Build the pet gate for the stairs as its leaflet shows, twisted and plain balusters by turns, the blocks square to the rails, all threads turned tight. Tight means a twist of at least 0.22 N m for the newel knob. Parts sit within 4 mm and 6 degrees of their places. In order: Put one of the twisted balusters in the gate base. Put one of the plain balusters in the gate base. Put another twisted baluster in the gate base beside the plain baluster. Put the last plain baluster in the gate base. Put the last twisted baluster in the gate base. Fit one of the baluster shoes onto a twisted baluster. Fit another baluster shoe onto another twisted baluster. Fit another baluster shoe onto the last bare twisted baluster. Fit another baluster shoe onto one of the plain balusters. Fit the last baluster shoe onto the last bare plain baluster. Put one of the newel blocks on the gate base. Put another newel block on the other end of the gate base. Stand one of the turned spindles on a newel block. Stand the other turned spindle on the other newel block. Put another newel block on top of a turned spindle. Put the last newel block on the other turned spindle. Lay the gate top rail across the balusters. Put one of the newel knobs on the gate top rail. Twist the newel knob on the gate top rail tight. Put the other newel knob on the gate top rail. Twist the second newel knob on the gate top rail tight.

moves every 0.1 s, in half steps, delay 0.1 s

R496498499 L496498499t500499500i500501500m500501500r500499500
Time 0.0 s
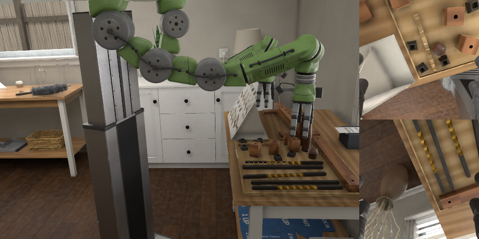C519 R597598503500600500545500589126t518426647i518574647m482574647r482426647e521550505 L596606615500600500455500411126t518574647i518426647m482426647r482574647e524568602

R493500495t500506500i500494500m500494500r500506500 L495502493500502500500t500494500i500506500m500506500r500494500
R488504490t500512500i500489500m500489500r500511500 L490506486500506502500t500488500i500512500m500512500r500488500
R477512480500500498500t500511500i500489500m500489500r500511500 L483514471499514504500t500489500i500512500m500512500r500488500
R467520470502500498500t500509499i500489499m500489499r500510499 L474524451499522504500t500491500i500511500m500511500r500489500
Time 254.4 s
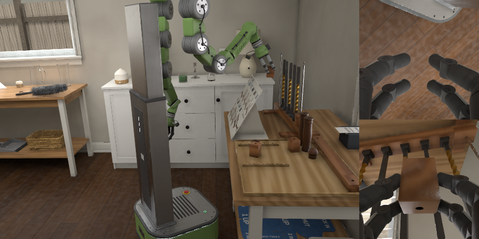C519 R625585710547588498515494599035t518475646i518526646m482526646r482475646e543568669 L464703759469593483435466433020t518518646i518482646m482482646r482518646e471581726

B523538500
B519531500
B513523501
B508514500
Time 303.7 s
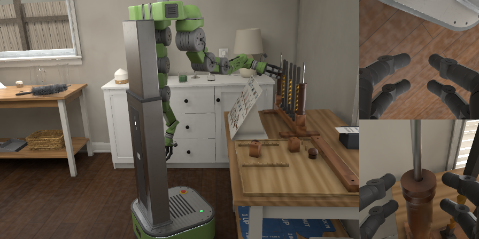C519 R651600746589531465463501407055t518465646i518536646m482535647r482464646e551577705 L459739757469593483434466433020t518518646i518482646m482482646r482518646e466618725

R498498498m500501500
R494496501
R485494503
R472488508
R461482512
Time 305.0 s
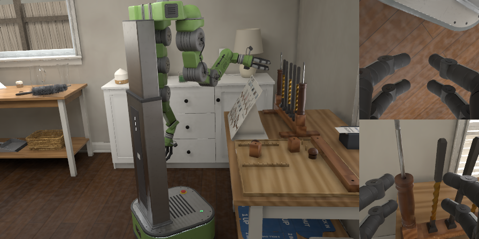C519 R629584741595522479479498402056t518464646i518536646m482536647r482464646e535591691 L459739757469593483434466433020t518518646i518482646m482482646r482518646e466618725

R485468456493490492500
R490482473495494495500
R495490487497498497500
hold
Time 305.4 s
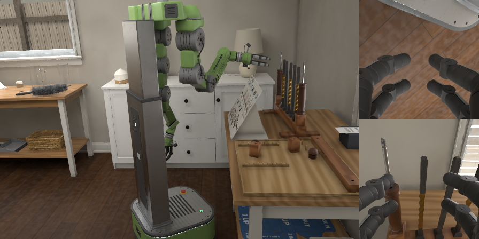C519 R626578733597518486487494401056t518464646i518536646m482536647r482464646e530596681 L459739757469593483434466433020t518518646i518482646m482482646r482518646e466618725

hold
hold
B499498500
B495493500
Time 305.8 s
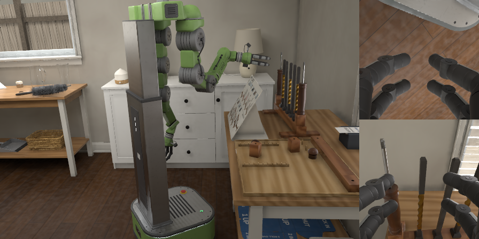C519 R626578733597518486486494401056t518464646i518536646m482536647r482464646e530596680 L459739757468593483434466433020t518518646i518482646m482482646r482518646e466618725

B489485500
B482477500
B476470500
B472463500
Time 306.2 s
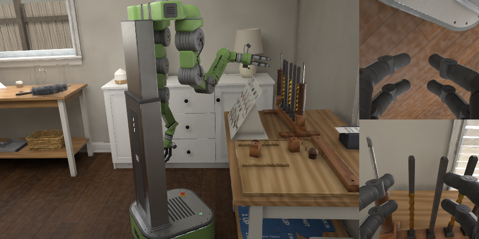C519 R625578725597518485486494401056t518464646i518536646m482536647r482464646e528596673 L457740749468593483434465433020t518518646i518482646m482482646r482518646e465618718

B468457499
B464452499
B461449499
B459446500
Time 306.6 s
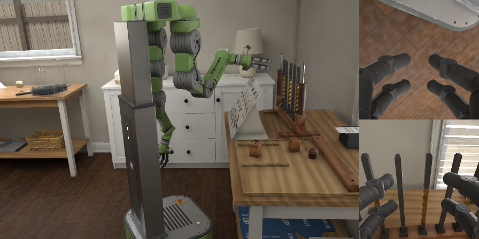C519 R620578701597518485486494401056t518464646i518536646m482536647r482464646e524596651 L452739725468593483434466433020t518518646i518482646m482482646r482518646e460618697

B458445500
B458444500
B458445499
B460447499
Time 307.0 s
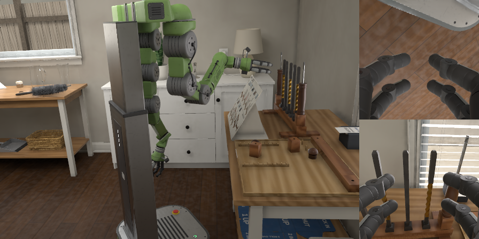C519 R613578672597517485486494401056t518464646i518536646m482536647r482464646e517596623 L446739696469593483434466433020t518518646i518482646m482482646r482518646e454618668

B462450499
B466454500
B469459500
B474466500
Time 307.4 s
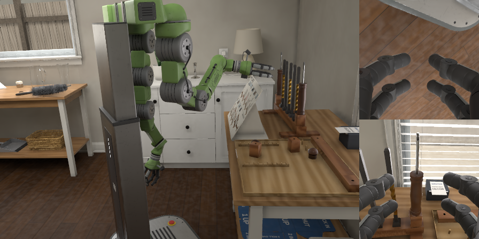C519 R608578646597517485486494401056t518464646i518536646m482536647r482464646e512596596 L441739671468593484434466433020t518518646i518482646m482482646r482518646e448618642

B479473500
B485480500
B491487500
hold
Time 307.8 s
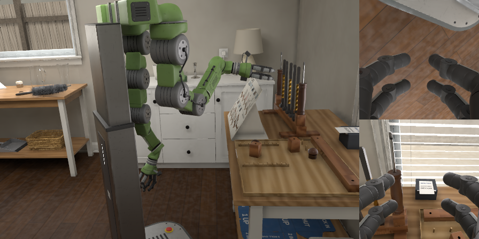C519 R605577632597517485486495401056t518464646i518536646m482536647r482464646e508596581 L438739657469594484434466433020t518518646i518482646m482482646r482518646e445618627

hold
hold
hold
hold
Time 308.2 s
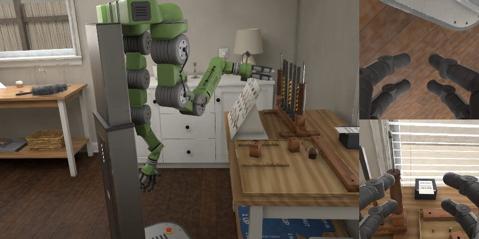C519 R605578633597518485486494401056t518464646i518536646m482536647r482464646e508596580 L438740657468593483434466433020t518518646i518482646m482482646r482518646e445618625

hold
hold
hold
hold
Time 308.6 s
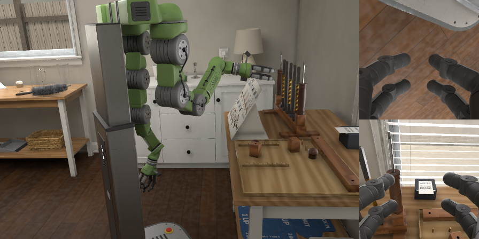C519 R605578632597518485486494401056t518464646i518536646m482536647r482464646e508596580 L438739657468593484434466433020t518518646i518482646m482482646r482518646e445618625

hold
R498500498
R503502488500500502500
R509508477501500506500
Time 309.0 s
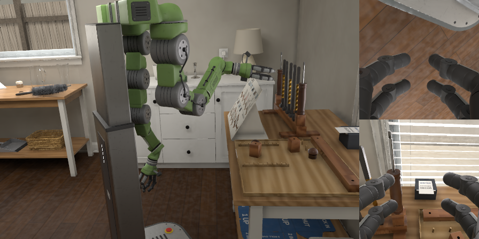C519 R605578632597518485486494401056t518464646i518536646m482536647r482464646e508596580 L438739657468593483434466433020t518518646i518482646m482482646r482518646e445618625

R521520461501498513500
R532532448501496516500
R537544434500494518500
R536556430502492521500
